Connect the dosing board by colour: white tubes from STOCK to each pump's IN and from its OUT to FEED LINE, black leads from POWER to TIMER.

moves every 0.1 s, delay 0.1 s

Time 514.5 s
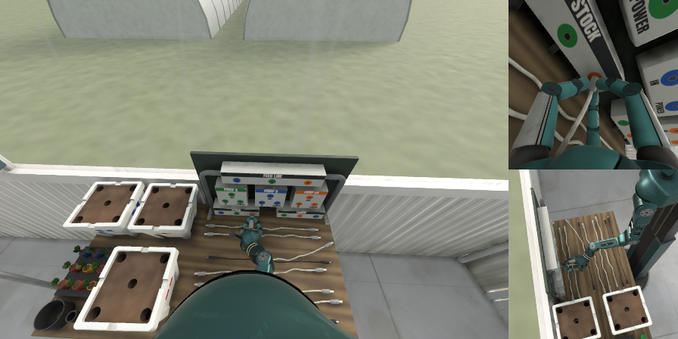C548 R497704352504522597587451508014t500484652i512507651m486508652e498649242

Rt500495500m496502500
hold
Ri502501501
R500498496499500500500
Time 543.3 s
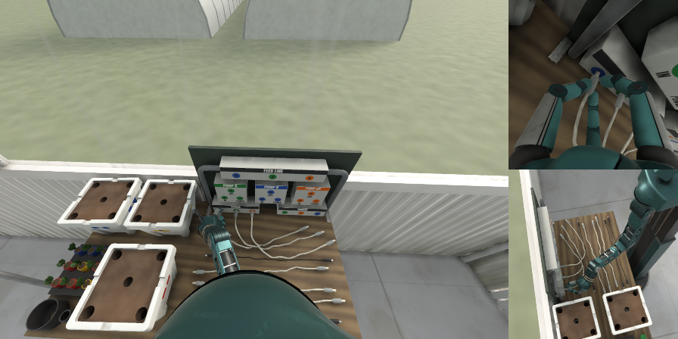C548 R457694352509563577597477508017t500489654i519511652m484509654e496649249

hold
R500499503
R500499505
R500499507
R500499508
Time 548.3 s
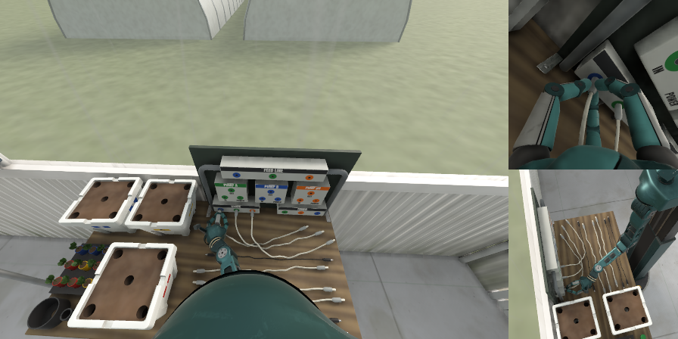C548 R457697357500523597594467508007t500488651i510506650m489506651e497649249

hold
hold
R502498516
R502498512
R502499508
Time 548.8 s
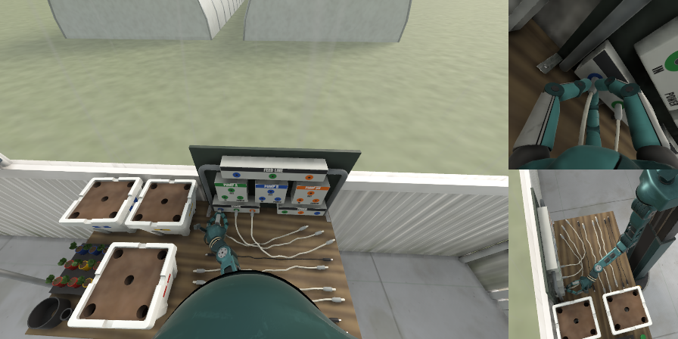C548 R457697357500523597594467508007t500488651i510506650m489506651e497649249

R502499504
R501499501
R501500498
hold
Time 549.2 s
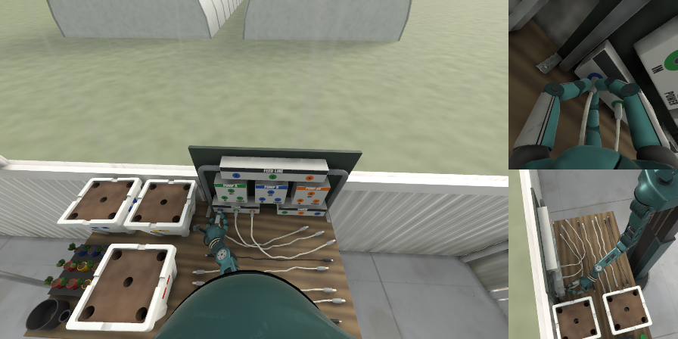C548 R457697355500522597594467507007t500488651i510506650m489506651e498649246

R502500498
hold
R501500498500500500500
hold
hold
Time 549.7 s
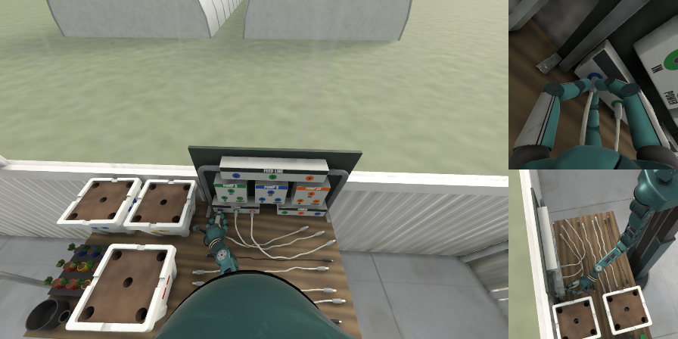C548 R457697354500522598594467507007t500488651i510506650m489506651e498649245

Rt500522487i474485481m527484480
Rt500501500i499500500m501500500
Rt500499500i501500500m499500500
Rt500499499i501500499
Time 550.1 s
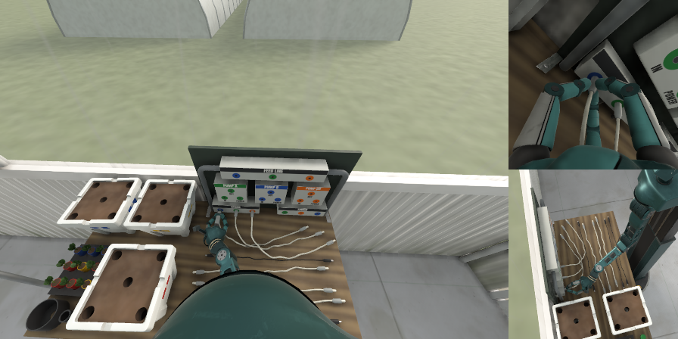C548 R457697354500522598594467507010t500486652i511506652m488507652e498649245

Rt500499499i501500499m499500499
Rt500499499i501501499m499501499
Rt500496500i504502500m496502500
Rt500495500i505503500
Ri504502501m496502501
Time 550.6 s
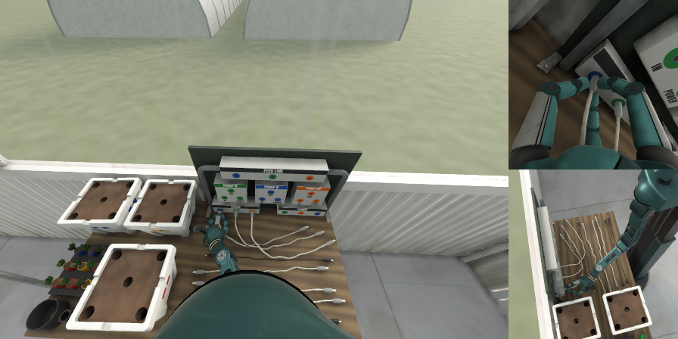C548 R457697354501522597594467507018t500482652i514508651m485509652e498649245

hold
R500498497
R501495492499500500500
R501491488497499500500
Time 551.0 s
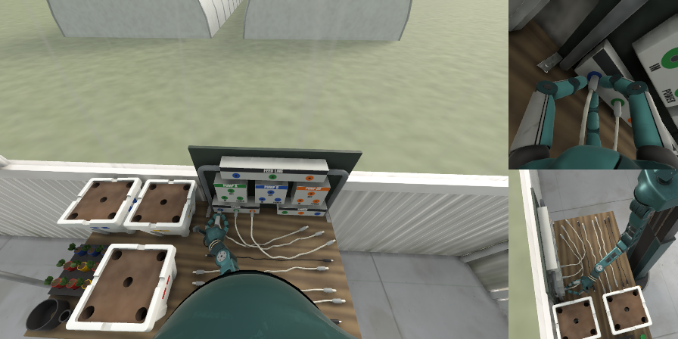C548 R457697353500522597594467507024t500479652i518510652m483510652e498649244

R501487486495499500500
R506483486492500501500
R515480487488501501500
R529483488487504500500
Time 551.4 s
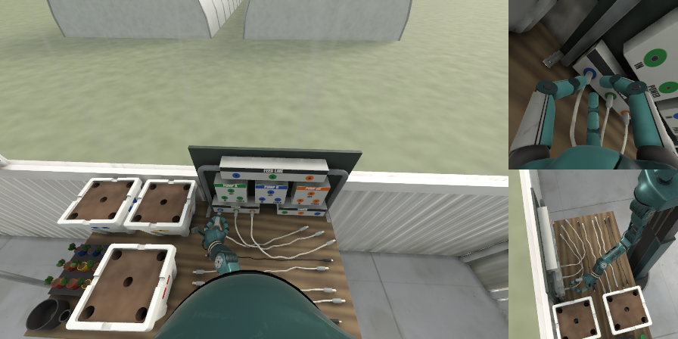C548 R459690347499532595594469511024t500479652i518510652m483510652e501649237

R542489490488508499500
R550495492490510499500
R552500495492512499500
R551503497493513499500
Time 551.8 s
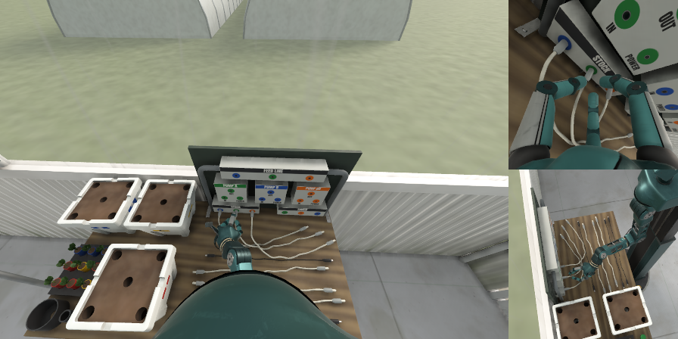C548 R479687343510548587595470505024t500479652i518510652m483510652e502648229

R552504498494514499500
R552505498494514499500
R552506498494515499500
R552506498494516499500
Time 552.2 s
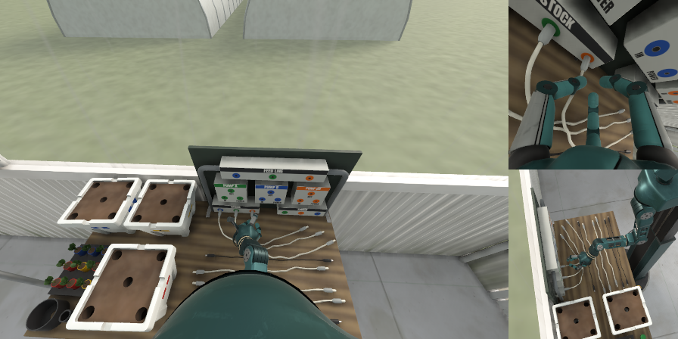C548 R502689341528556578594468489024t500479652i518510652m482510652e498648228

R552507498493516499500
R552507499493516500500
R551507499493516501500
R551509499493517501500
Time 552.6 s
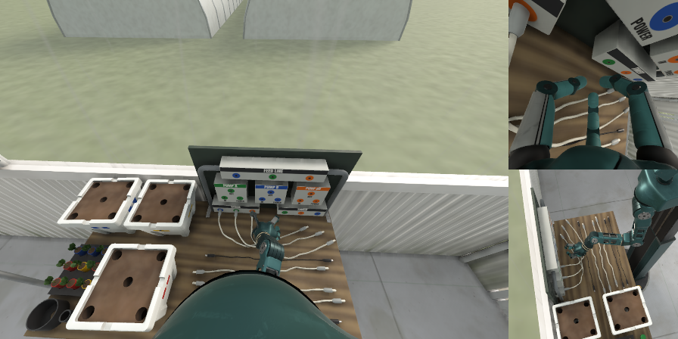C548 R526692340545563563589466470024t500479652i518510652m482510652e496649234

R551512499494517501500
R546516498495515502500
R536520499496512502500
R524520499497508501500
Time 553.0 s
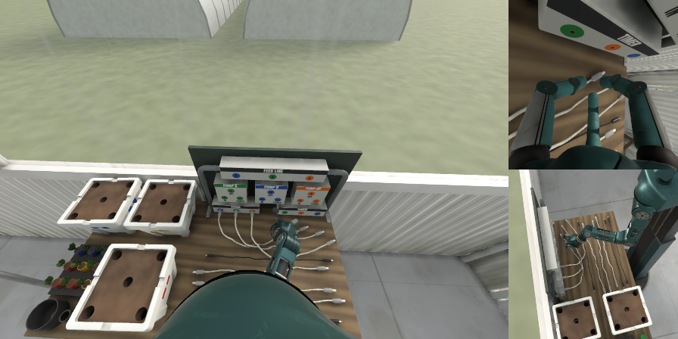C548 R547698339556569546581466453024t500479652i518510652m482510652e499649244

R512516499498504500500
R504511500
hold
R499501500
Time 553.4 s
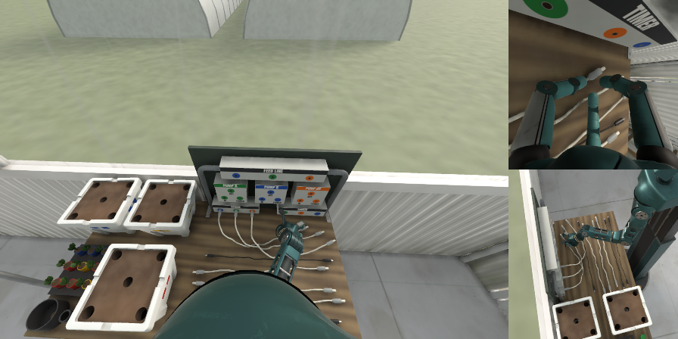C548 R552705338558571541579465450024t500479652i518510652m482510652e502649248

hold
hold
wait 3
R506502504t500501500i498499499m503499499
R512503509500501500500t500508497i490494495m511494495
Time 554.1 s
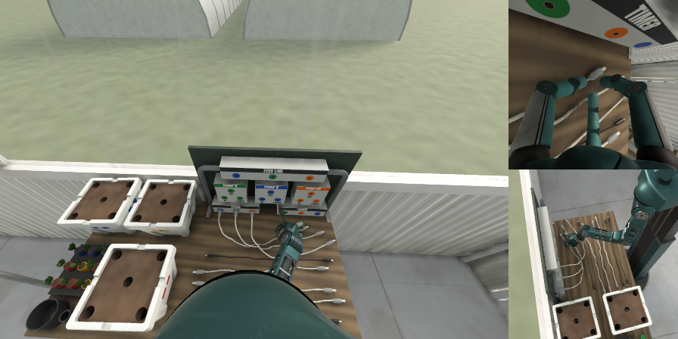C548 R552705339558571541579465450024t500479652i518510652m483510652e502649248

R514503511t500502500i497498499m504498499
R513504509t500508497i489494495m511494495
R509508506t500496502i506503503m494504503
R504511502
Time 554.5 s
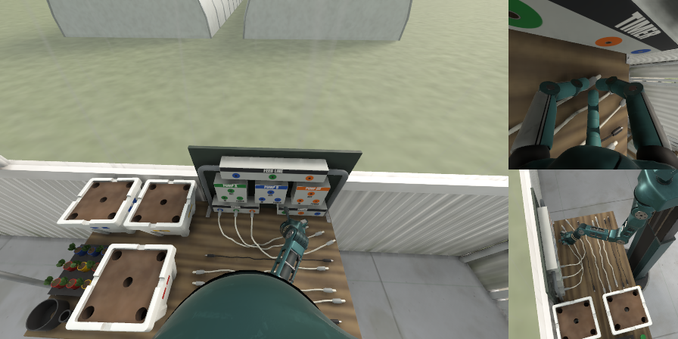C548 R558707343558571540578465449008t500485650i510506649m491505649e505649254

R501510500
R500507500
R500504500
hold
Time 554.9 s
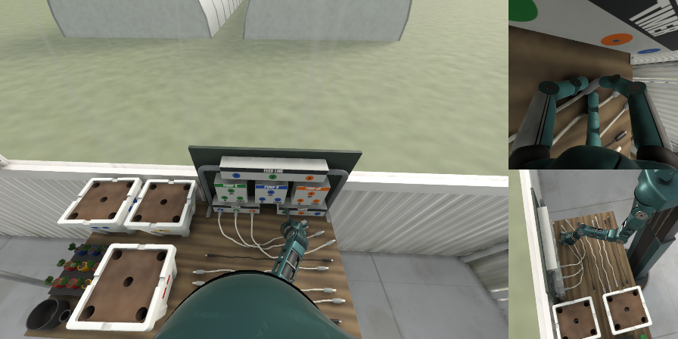C548 R559710344558570541578465449021t500482651i517510652m484509652e506648256

Rt500497501
hold
Rt500508501m509495500
Rt500522494m520489491
Rt500521494
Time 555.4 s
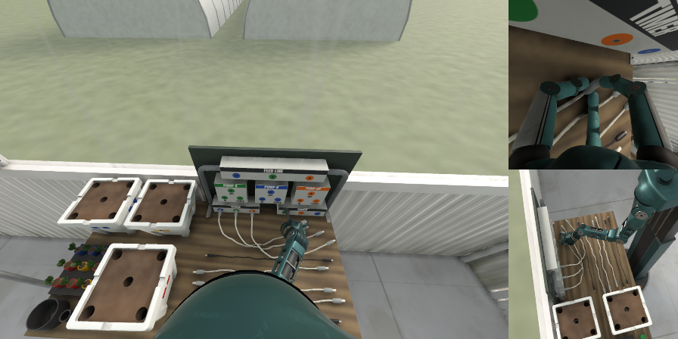C548 R559710344558570541578465449018t500485652i517510652m486508653e506648256

Rt500517494m516490490
Rt500515494m516490490
Rm517489490
hold
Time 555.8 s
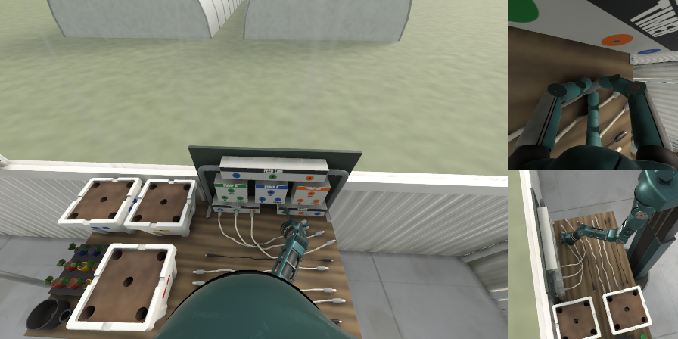C548 R559710344558570541578465449016t500488654i517510652m486508653e506648256

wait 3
Rt500507497m509495496
Rt500501500m501500500
Rt500499500i501501500m499500500
Rt500498500i502501500m499501500
Rt500498500i503502500m498501500
Rt500497500i503502500m497502500
R500504499t500490499i504502500m495503500
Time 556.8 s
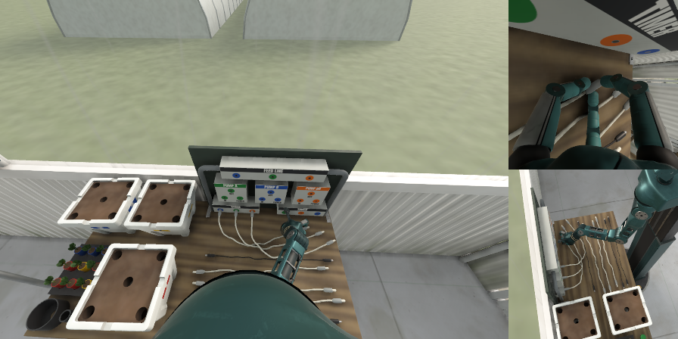C548 R559710344558570541578465449019t500486654i519511652m485509653e506648256

Ri502501500
Rt500490499i500500501m495503500
Rt500492500i498499500
R498498498t500497502i496498500m498501501
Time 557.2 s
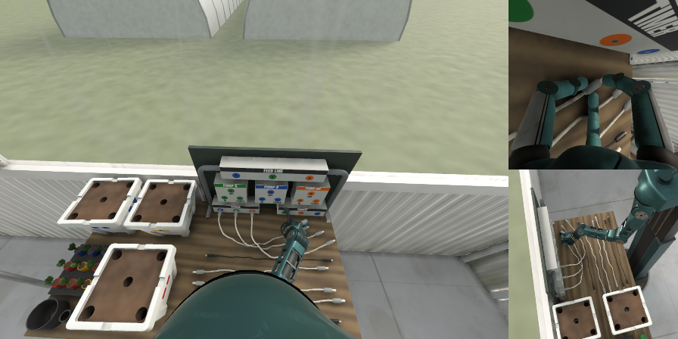C548 R559710344558570541578465449026t500481651i522512653m483510652e506648256

R498489498t500507498i488493494m511494495
R496478495501499500500t500523489i472484481m530483481
R492470489503497499500t500536476i461477463m542476461
R489473487502497499500t500492504i508505505m490506505
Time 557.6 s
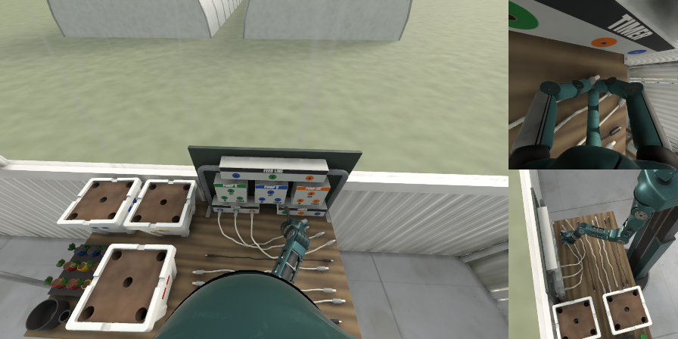C548 R557703341558570542579465450000t500491646i507504645m495503645e505649253

R489484491500499499500
R490499497499502499500
R492513500498503501500i507504504
R495519501498502502500
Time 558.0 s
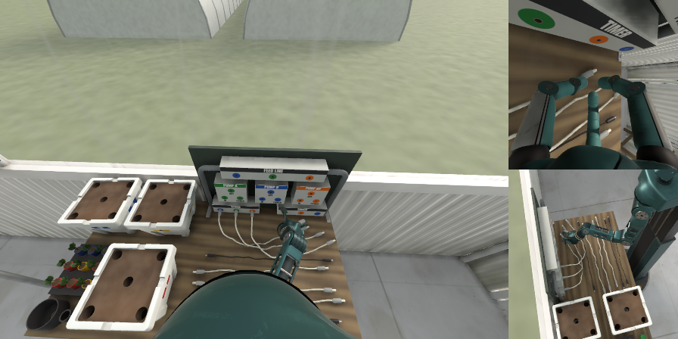C548 R553699339558569542579464450022t500480652i516509652m484509652e501649248

R498516501
R499510499
R499504499
hold
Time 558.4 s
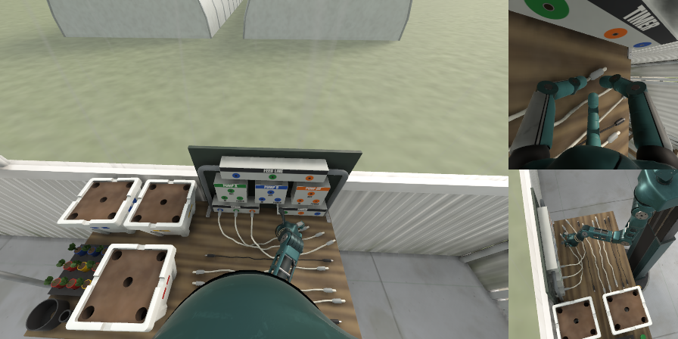C548 R552705338558571541579465449024t500479652i518510653m482510652e501649248

hold
hold
hold
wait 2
R508502505500499500500
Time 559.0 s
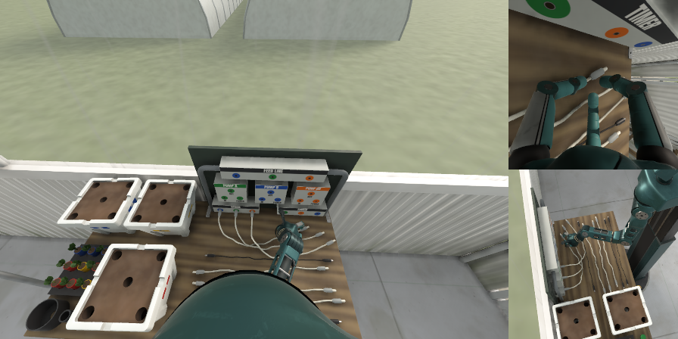C548 R552705338558571541579465449024t500479652i518510653m482510652e501649248

R516503510500497500500
R519503512500496500500
R518504510500496500500
R512508506
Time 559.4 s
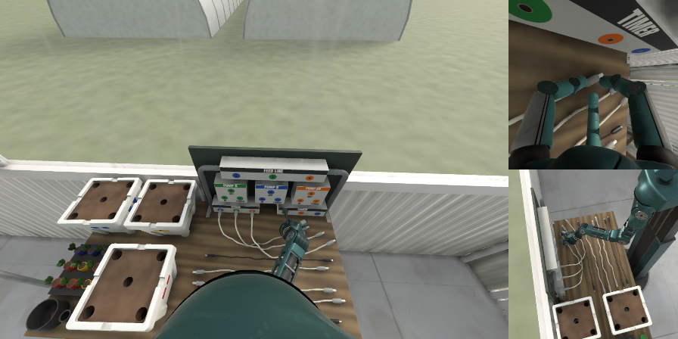C548 R557706342556571543580465452024t500479652i518510653m482510652e505649253

R505511502
R502510500
R501507501
hold
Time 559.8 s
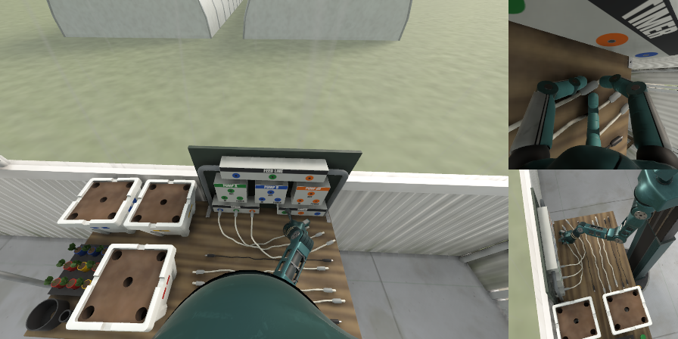C548 R561710344556570544581465454024t500480652i518510653m482510652e508648256

hold
R500503499m500500501
R500502499t500498502
Rt500497502
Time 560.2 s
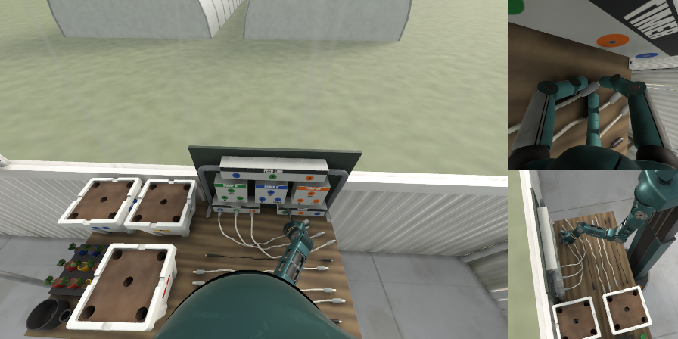C548 R561710344556570545581465454023t500481651i518510653m483510652e508648257

hold
Rm499501501
Rt500496502
Rt500504501m503498500
Rt500505501m507496497
hold
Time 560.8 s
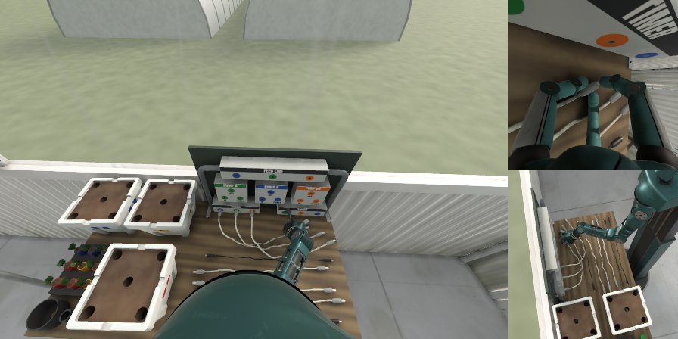C548 R561710344555570545581465454021t500483653i518510653m484509653e508648257

Rt500501500
hold
Rm504498498
hold
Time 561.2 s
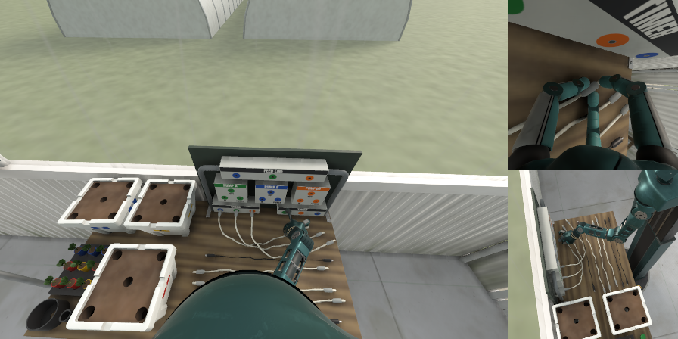C548 R561710344555570545581465454019t500484653i518510653m485508652e508648257

Rt500500501
hold
Rt500499501m504499499
Rt500499500m503499498
R500502500m503499498
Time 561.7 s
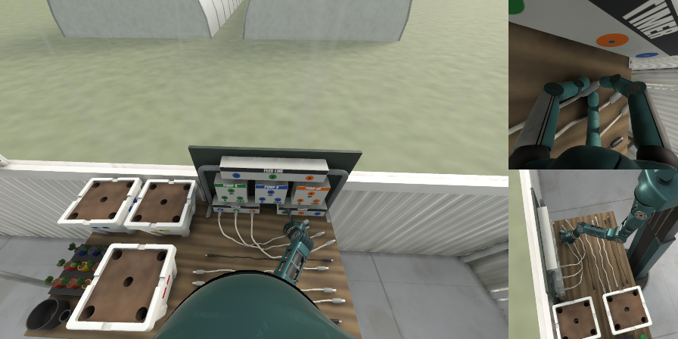C548 R561710344556570545581465454019t500484654i518510653m485508652e508648257

Rm503499498
Rt500499501m503499499
R500498500t500498501m503499499
R500491501m503500499
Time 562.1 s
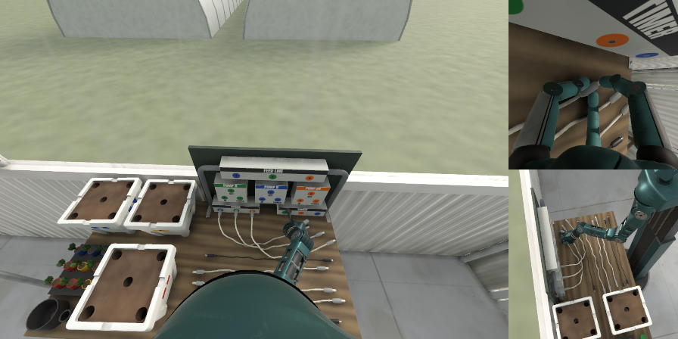C548 R561710344556570544581465454019t500484653i518510653m485508651e508648257

R500488502499496500500t500501500m503500499
R500493502500490500500m502500500
R501498502500485500500m502500500
R502500501500483500500t500502501m502500500
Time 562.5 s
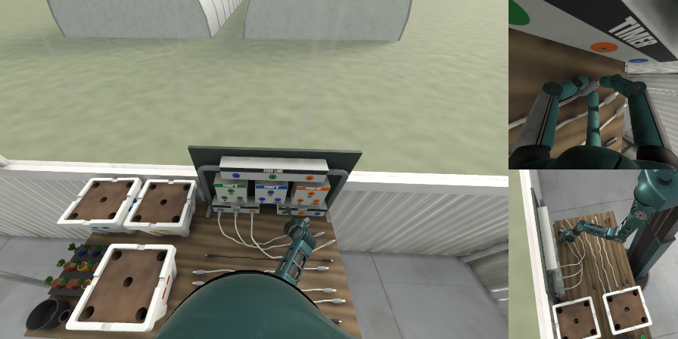C548 R561706345552571548585465460019t500482654i518510653m486508651e508648257

R502499502500483500500m502500499
R501499502500484500500m502500499
R501500502500484500500
R502500502500484500500
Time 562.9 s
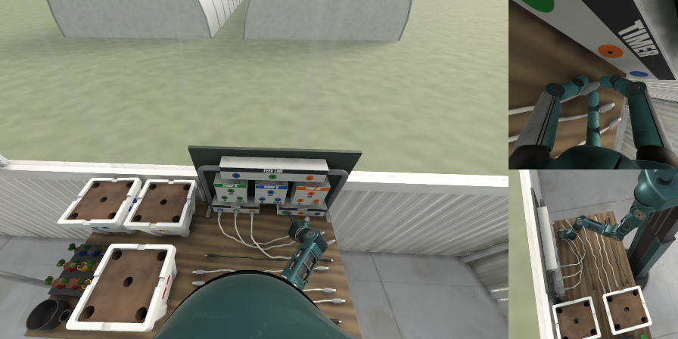C548 R561706346538570560592465482019t500483656i518510653m486508651e512647259

R502502502500487500500
R501507502500493500500
R500509501499498500500
R500507500
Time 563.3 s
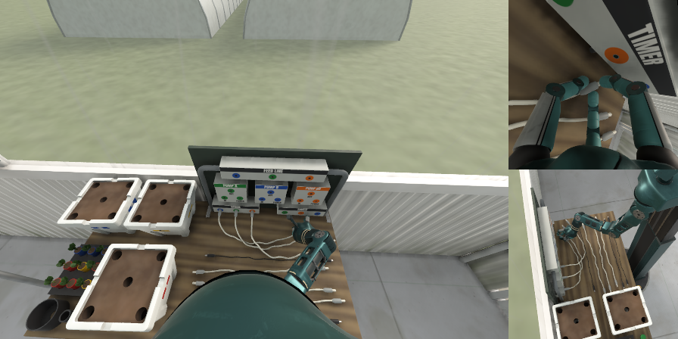C548 R561707347527570566594465500019t500483656i518510653m486508651e517645263

R500504500
R500502500
hold
hold
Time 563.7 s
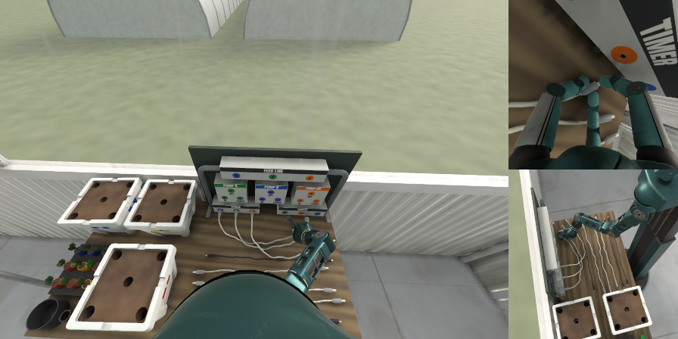C548 R561709347527571566594465500019t500484656i518510653m486508652e518645263

hold
R500501499m501500500
R499494498t500499500m499500500
R496488495500501500500i501501500
R494489493500506500500t500498500i502501500m498501500
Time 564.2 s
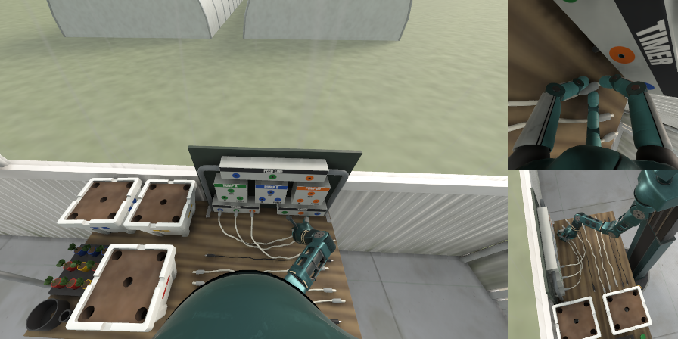C548 R561707346527571565594465500020t500483656i518510653m485509652e517645262

R492495491500511500500t500498500i503502500m498501500
R491498491501513500500t500495499i504503500m496503500
R491499491501513500500t500495498i503501500
R492499492500512500500t500498498i501500500m498501501
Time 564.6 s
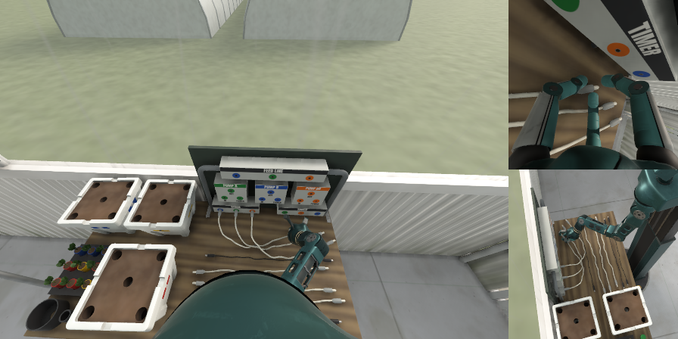C548 R558705342537571561592465485027t500479655i521512653m482510652e511648257

R493499493500511500500t500500498i498499500m501499501
R495499495500507500500t500502499i496498500
R498500498500503500500
hold
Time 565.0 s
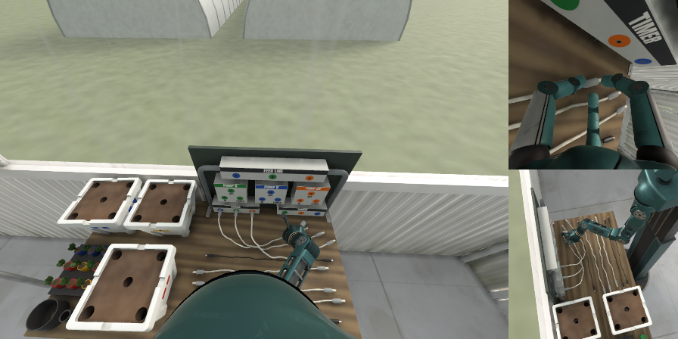C548 R555705339544571555590465473026t500479653i519511653m482510653e505649251

R500500500
hold
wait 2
R500490500500501500500
R499481499500502500500
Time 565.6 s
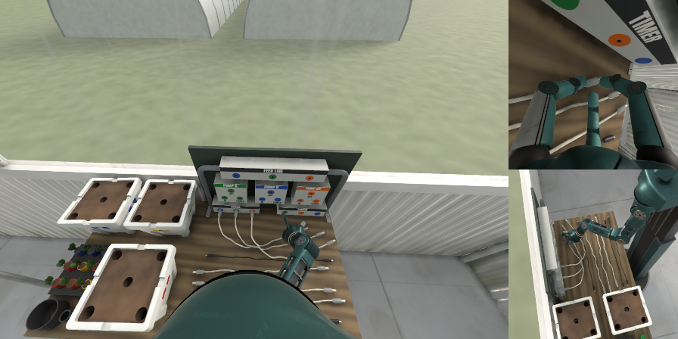C548 R555705339545571555590465472024t500479653i518510652m483510653e505649251

R496476496500505500500
R494477493500509500500
R493487492500511500500
R492498494500512500500
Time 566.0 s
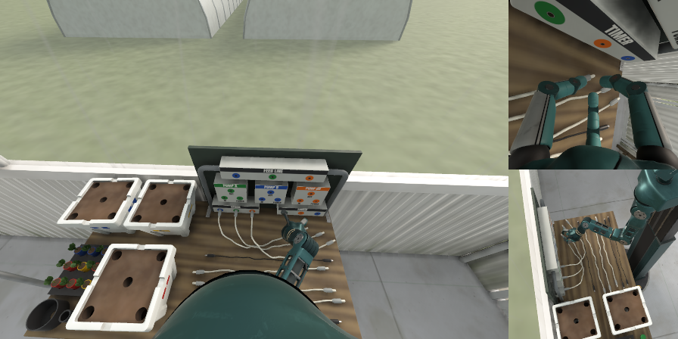C548 R554695337549571551587465465024t500479653i518510652m483510653e502649248

R493505498500512500500
R495508503500512500500
R497515504500511500500
R498521504500508499500
